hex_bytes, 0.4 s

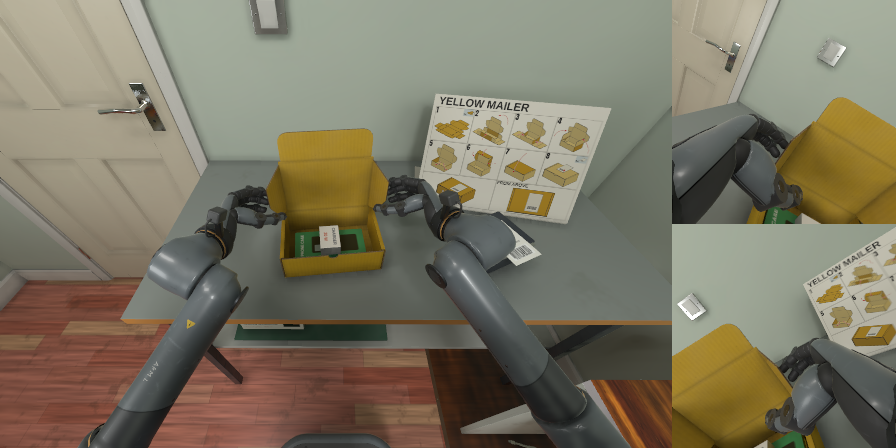R 108 389 442, -84 38 39, 42 -1 91, 54, tips 17 12 123, 27 84 124, 6 81 124, -16 81 121. L -137 393 417, 74 39 54, 58 1 -81, 53, tips 17 -12 123, 27 -84 123, 6 -81 124, -16 -81 121. Base. Head 0 47. Camera 553, 0 73 68, 100 0 0

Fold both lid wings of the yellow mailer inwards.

77E99B6C9AC07FA6E573580080080080080080080080080080080080075B65C6B354080092D74A800800800800800800800800800800800800800800800800800
